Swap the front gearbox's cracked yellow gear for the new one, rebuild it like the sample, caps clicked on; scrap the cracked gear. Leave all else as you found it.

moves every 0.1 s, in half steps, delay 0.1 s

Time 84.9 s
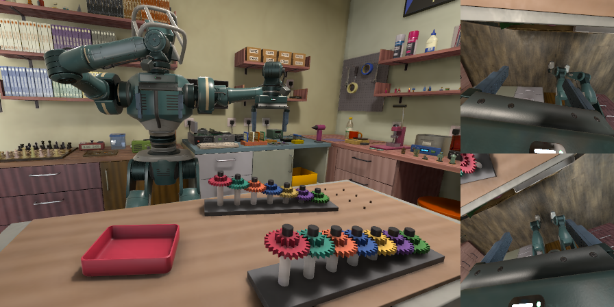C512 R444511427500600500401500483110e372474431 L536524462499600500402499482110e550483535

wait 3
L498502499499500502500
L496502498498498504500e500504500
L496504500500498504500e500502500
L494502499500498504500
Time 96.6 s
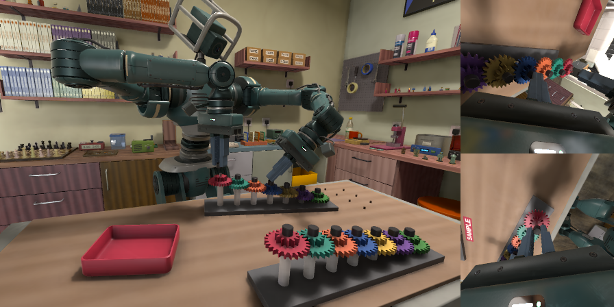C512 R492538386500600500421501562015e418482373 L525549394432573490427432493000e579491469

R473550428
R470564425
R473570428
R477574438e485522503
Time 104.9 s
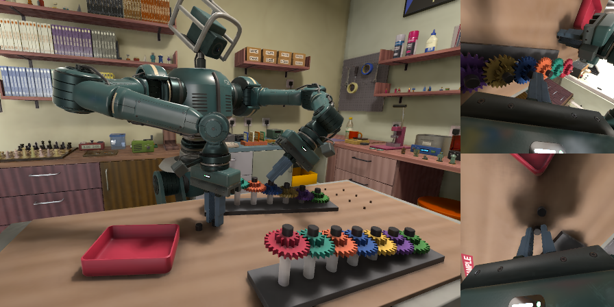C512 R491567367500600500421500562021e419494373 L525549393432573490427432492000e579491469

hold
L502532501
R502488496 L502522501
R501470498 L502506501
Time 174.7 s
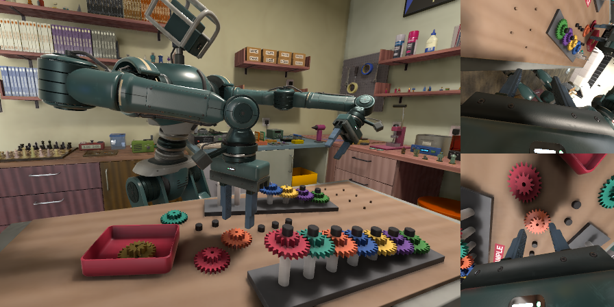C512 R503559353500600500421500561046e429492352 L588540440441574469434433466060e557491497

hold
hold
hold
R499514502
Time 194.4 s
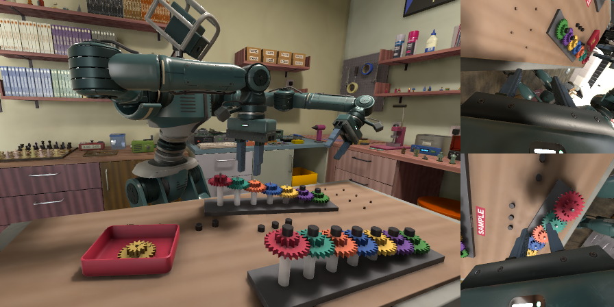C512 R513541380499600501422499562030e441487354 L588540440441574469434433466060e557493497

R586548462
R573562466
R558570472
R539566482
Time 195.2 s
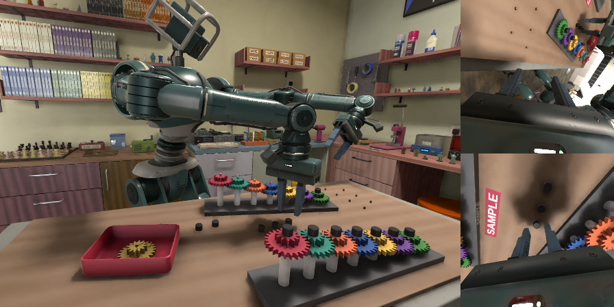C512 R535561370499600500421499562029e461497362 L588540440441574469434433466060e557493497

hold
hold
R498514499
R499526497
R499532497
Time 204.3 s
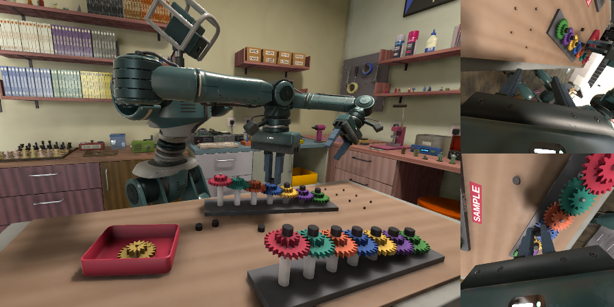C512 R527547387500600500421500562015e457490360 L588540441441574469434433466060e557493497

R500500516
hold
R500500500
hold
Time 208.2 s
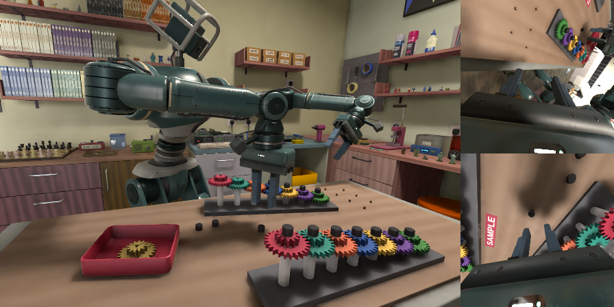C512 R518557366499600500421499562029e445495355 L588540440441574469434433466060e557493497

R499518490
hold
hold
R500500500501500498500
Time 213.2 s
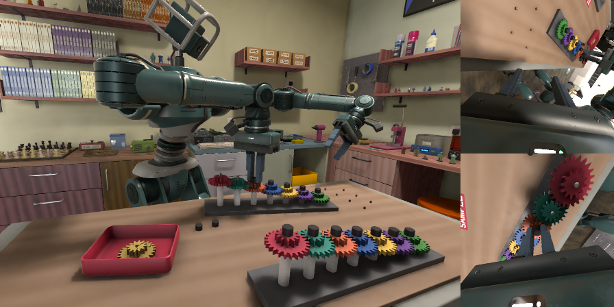C512 R516549391500600500421500562015e450492356 L588540440441574469434433466060e557493497

hold
hold
R500494500500500500514
hold
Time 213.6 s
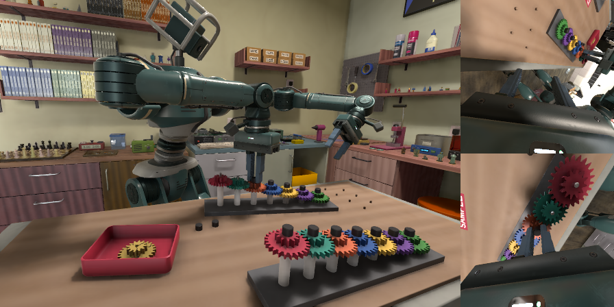C512 R516549391500600500421500562015e450492356 L588540440441574469434433466060e557492497

hold
hold
R500500500
R498488499
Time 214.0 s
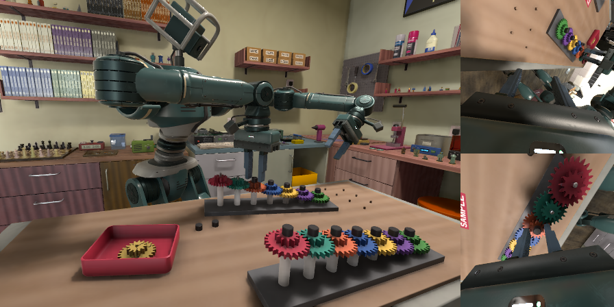C512 R516548391500600500421500562029e450491356 L588540440441574469434433466060e557492497

R494474494
R474468472
R448470449e437482482
R431482433e416488480
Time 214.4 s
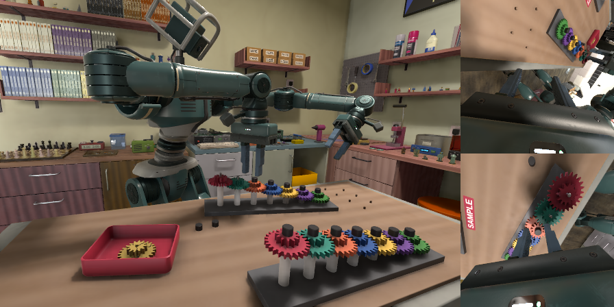C512 R512543387500600500421500562029e446489355 L588540441441574469434433466060e557492497

R427500429e405500483
R430528433e413512489
R439552440e425516496
R456570456
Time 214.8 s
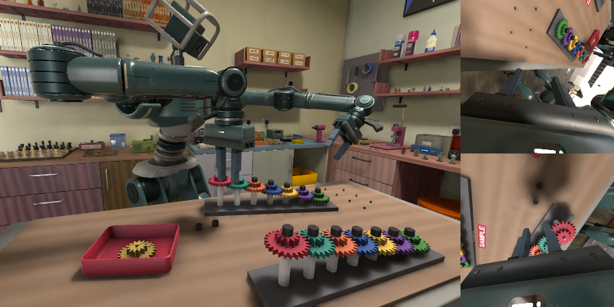C512 R497545372500600500421500562029e427489352 L588540440441574469434433466060e557492497

R471578473
R485566485
R495544493
R500520500
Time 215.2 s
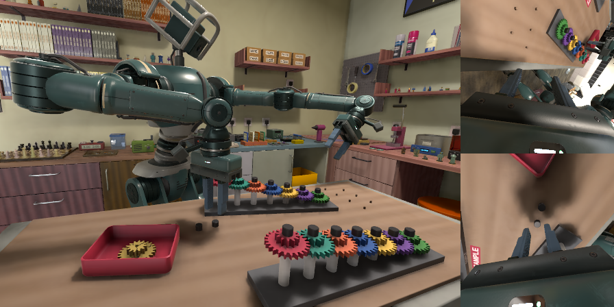C512 R491560366500600500421500561029e419494352 L588540440441574469434433466060e557492497

R502506501
hold
hold
R499512502
R499524502
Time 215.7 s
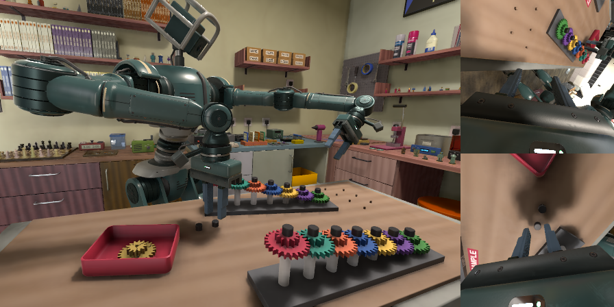C512 R491562366500600500421500561029e419495352 L588540440441574469434433466060e557492497

R500530500
R500528500
R500518500
hold
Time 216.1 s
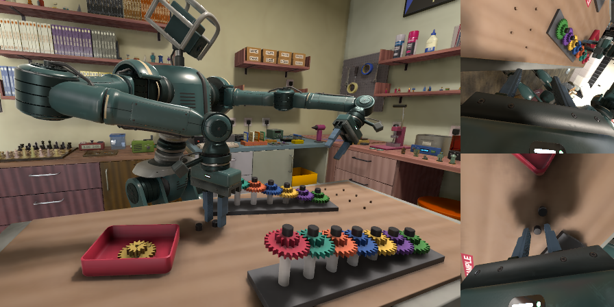C512 R491568367500600500421500561029e420497352 L588540440441574469434433466060e557492497

hold
R500500500500500500471
hold
hold
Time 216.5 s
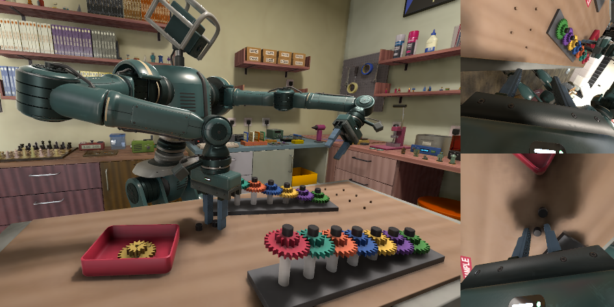C512 R491568367500600500421500561024e420497352 L588540440441574469434433466060e557492497

hold
R500496500
R500486500
R500472500
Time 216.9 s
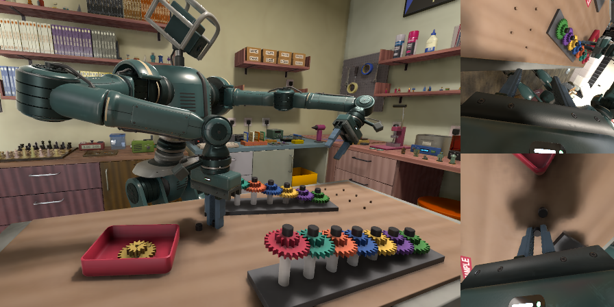C512 R491568366500600500421500561015e420497352 L588540440441574469434433466060e557492497

R501448503
R505426507
R511412517
R517412532e522468496
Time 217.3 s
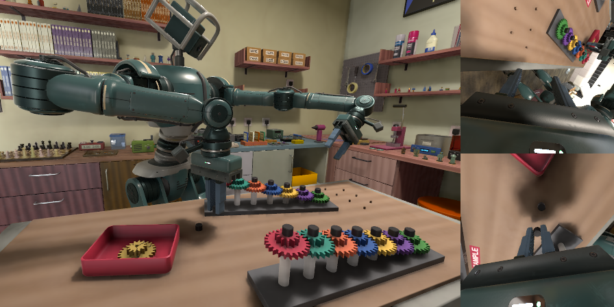C512 R492557367500600500421500562015e419494352 L588540440441574469434433466060e557492497

R530424550e541470499
R540442565e563478502
R543472573e570486506
R541496572
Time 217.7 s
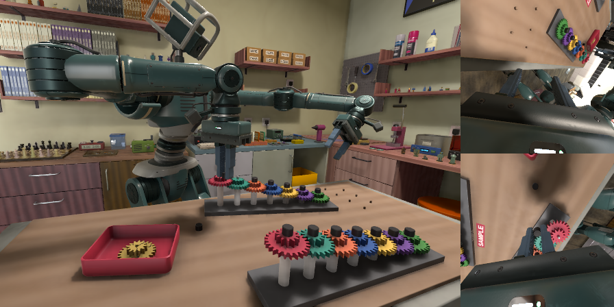C512 R499539379500600500421500562015e432487352 L588540440441574469434433466060e557492497

R530510550
R521514529
R509512514
hold
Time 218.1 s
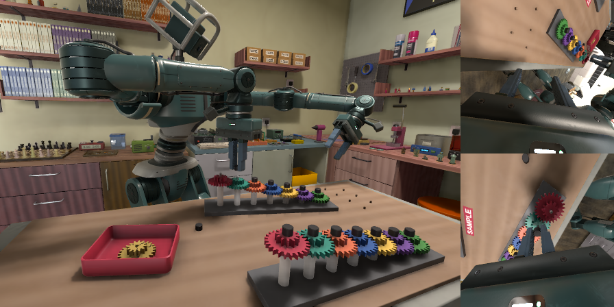C512 R505541389500600500421500562015e439488353 L588540441441574469434433466060e557492497

hold
hold
R498510499
R498520499
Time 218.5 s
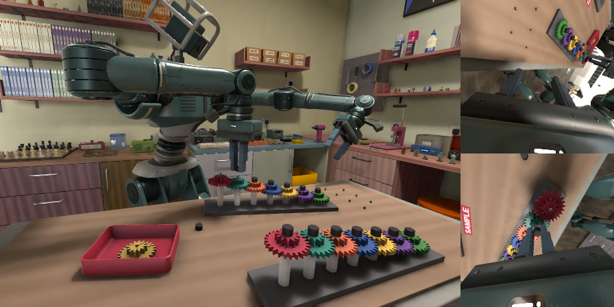C512 R505542389500600500421500562015e439488353 L588540440441574469434433466060e557492497

R498522499
R500518500
R500522500
R500532500
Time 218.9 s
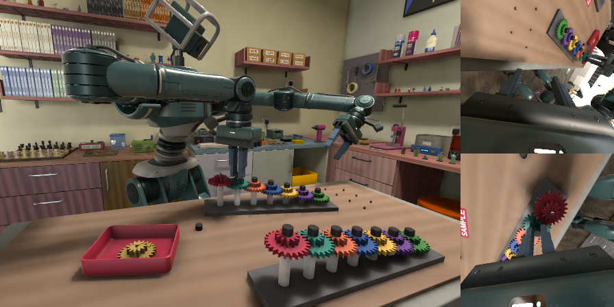C512 R505547389500600500421500562015e439490353 L588540441441574469434433466060e557492497

R500534500
R500544500
R498546499
R498544499
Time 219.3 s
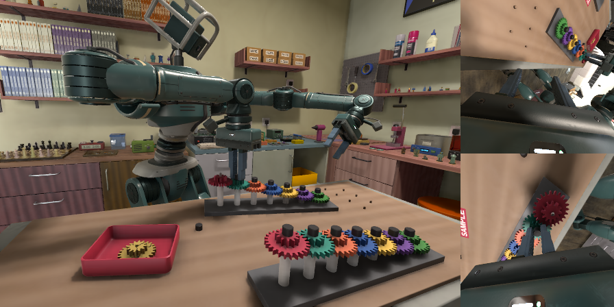C512 R505547389502600499421502562015e439490353 L588540441441574469434433466060e557492497

R498532499
R498520499
R500506500
R500496500
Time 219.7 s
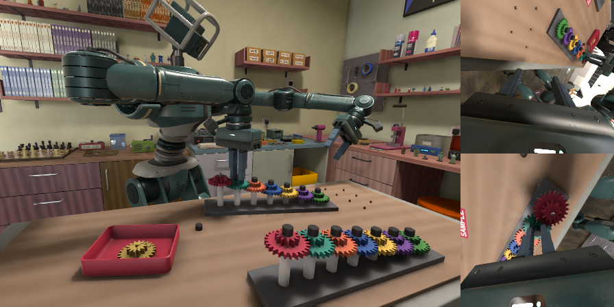C512 R505547389500600500421500561015e439491353 L588540441441574469434433466060e557493497

R500492500
hold
hold
R500492500500500500514
hold
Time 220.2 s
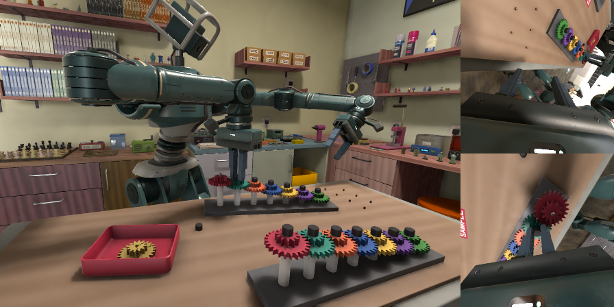C512 R505547389500600500421500561015e439491353 L588540440441574469434433466060e557492497

hold
hold
R498496499
R498482499
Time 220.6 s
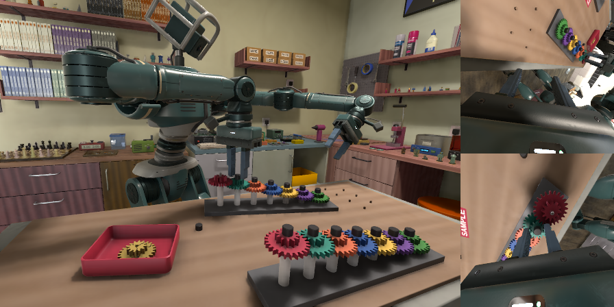C512 R505546389500600500421500561029e439490353 L588540440441574469434433466060e557492497

R491470488
R474468468
R458486448
R446518435
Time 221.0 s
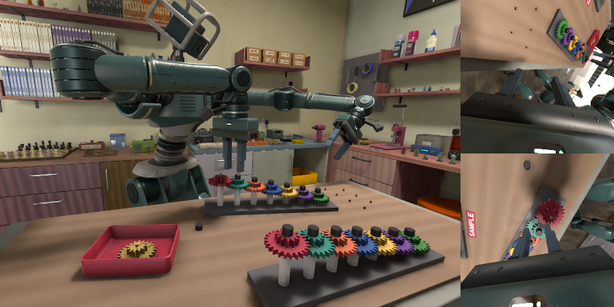C512 R501540385500600500421500561029e435488352 L588540441441574469434433466060e557492497

R441546432
R445558434e423510499
R451562439
R457564445
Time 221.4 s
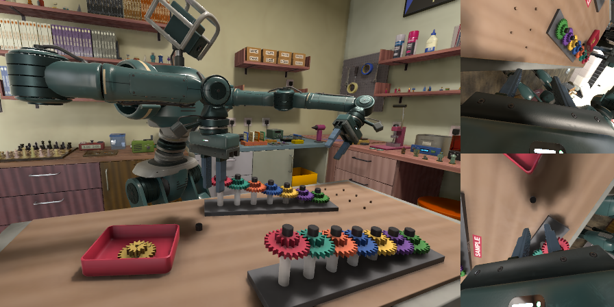C512 R489550370500600500421500561029e418490352 L588540440441574469434433466060e557492497

R465558459500502500500
R479542475
R491524488
hold
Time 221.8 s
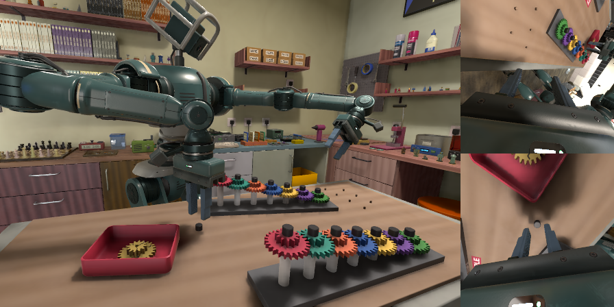C512 R482561362500600500421500562029e409493353 L588540440441574469434433466060e557492497

R500502500
hold
hold
R502512501
R501526503
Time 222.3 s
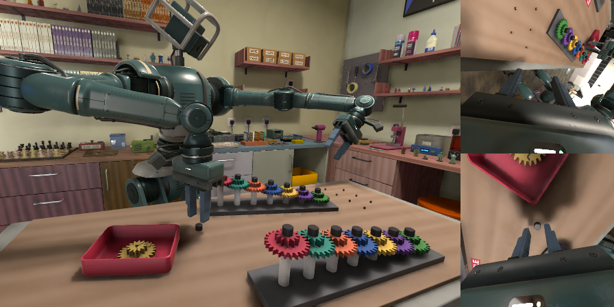C512 R482562362500600500422500562029e409494353 L588540440441574469434433466060e557492497

R501532503
R500528500
R500516500
R500506500
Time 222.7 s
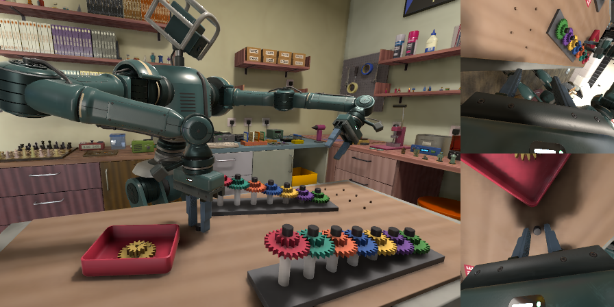C512 R482568362500600500421500562029e410495353 L588540440441574469434433466060e557492497

hold
R500500500500500500471
hold
hold
hold
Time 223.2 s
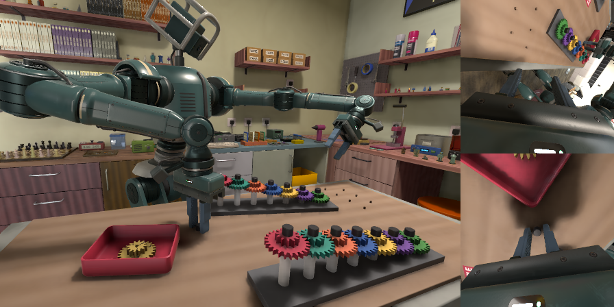C512 R482568362500600500421500562016e410496353 L588540440441574469434433466060e557492497

hold
hold
R500498500
R500488500
R502476501
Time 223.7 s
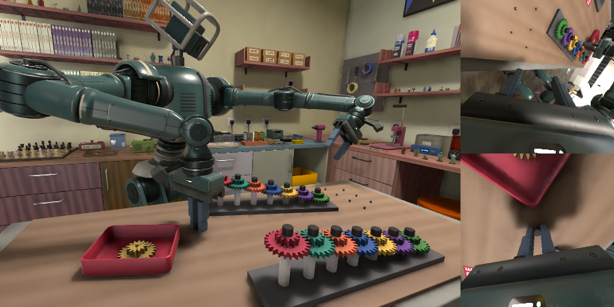C512 R482568363500600500421500562015e410496353 L588540440441574469434433466060e557492497

R503456511
R510438524
R518430539
R523430554
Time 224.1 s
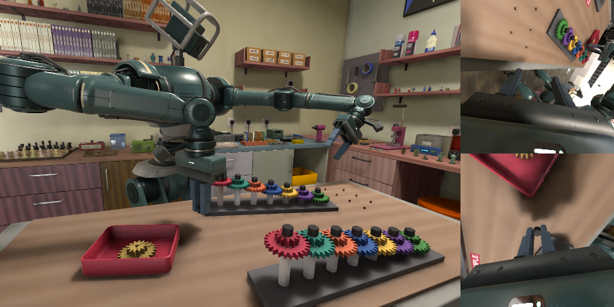C512 R484557366500600500422500562015e410493352 L588540440441574469434433466060e557492497

R526434562
R527440564e550476495 Le501500498
R528450563
R527460560
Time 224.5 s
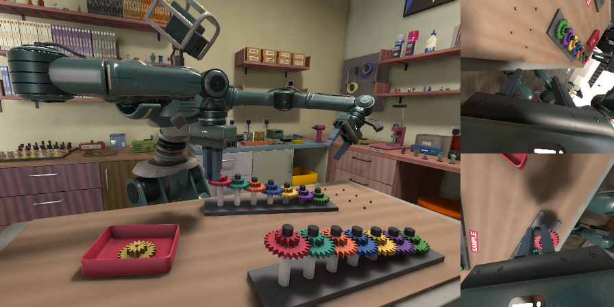C512 R490543379500600500422500562015e419489351 L588540440441574469434433466060e557492497

R521480545
R513498527
R504506514
hold
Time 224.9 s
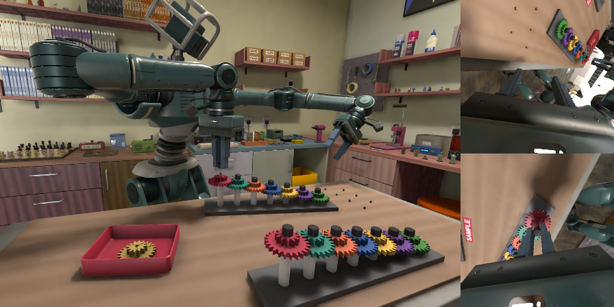C512 R494539388500600500422500562015e428487352 L588540440441574469434433466060e557492497

hold
hold
R500510500
R500520500
R500520500
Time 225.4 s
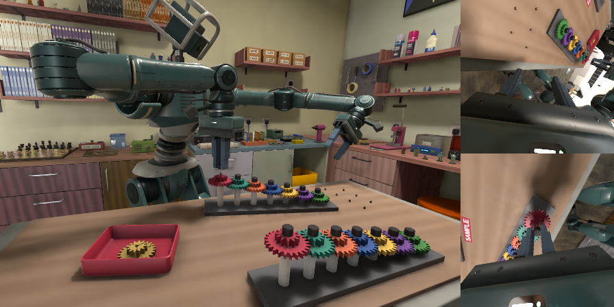C512 R494541388500600500422500562015e428488352 L588540440441574469434433466060e557492497

R500518500
R500524500
R500532500
R500534500
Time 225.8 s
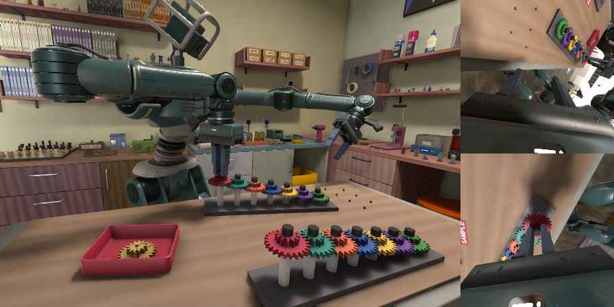C512 R494545388500600500422500562015e428490352 L588540441441574469434433466060e557492497

R500544500
R500546500
R500544500
R498534499
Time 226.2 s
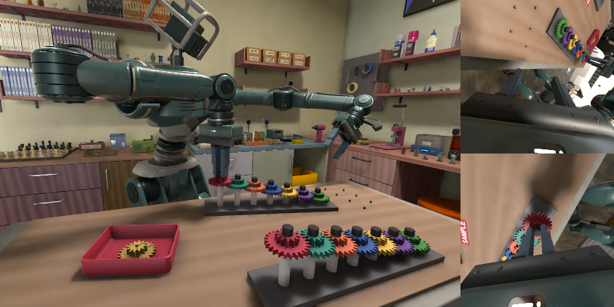C512 R494545388502600499422502562015e428490352 L588540441441574469434433466060e557492497

R500520500
R500506500
R501496498
R501494498
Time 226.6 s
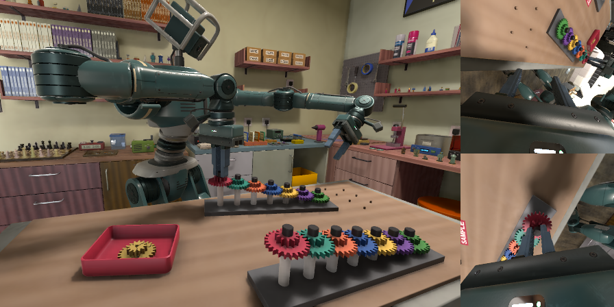C512 R494545388500600500422500562015e428490352 L588540440441574469434433466060e557493497

hold
R501492498
hold
R500492500500500500514
hold
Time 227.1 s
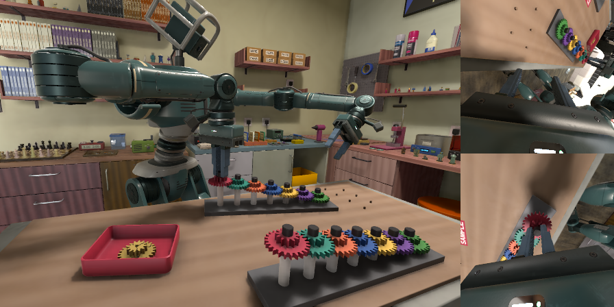C512 R494545388500600501422500562015e428490352 L588540440441574469434433466060e557492497

hold
hold
hold
hold
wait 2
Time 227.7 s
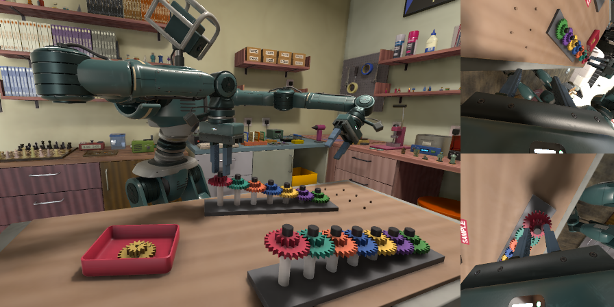C512 R494543388501600500422500562029e428490352 L588540441441574469434433466060e557492497

R500502500
R498488499
R496470503499500502540
R484446517499500502540e496470500
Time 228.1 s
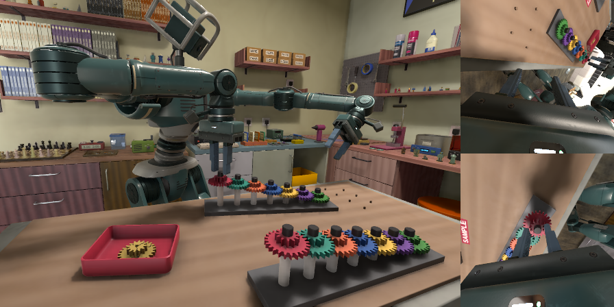C512 R494542388500600500422500562029e428489352 L588540440441574469434433466060e557492497

R473428529500500500540
R467420532500500500540
R467422532500500500540
R475442525499500502540
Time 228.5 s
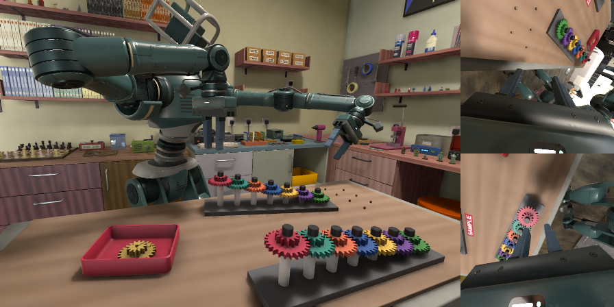C512 R488526394501600500422500562029e427483352 L588540441441574469434433466060e557493497

R484464517501500503537
R493482508
hold
hold
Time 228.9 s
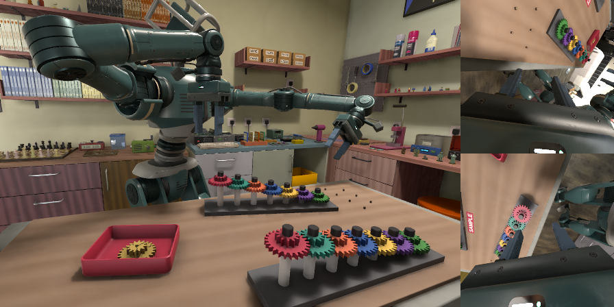C512 R485519397500600500422500562065e427479352 L588540440441574469434433466060e557493497

hold
hold
hold
hold
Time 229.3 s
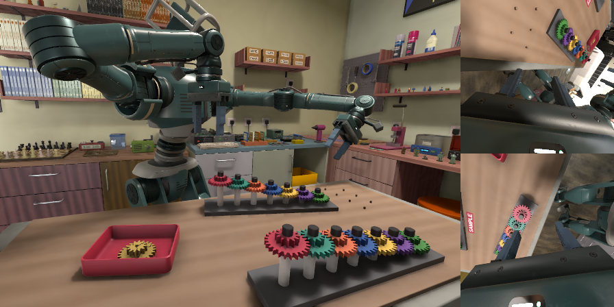C512 R485519397500600500422500562070e427479352 L588540440441574469434433466060e557493497

hold
hold
hold
hold
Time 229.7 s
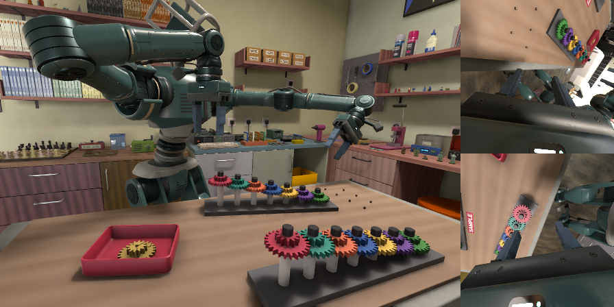C512 R485519397500600500422499562070e427479352 L588540440441574469434433466060e557493497

done
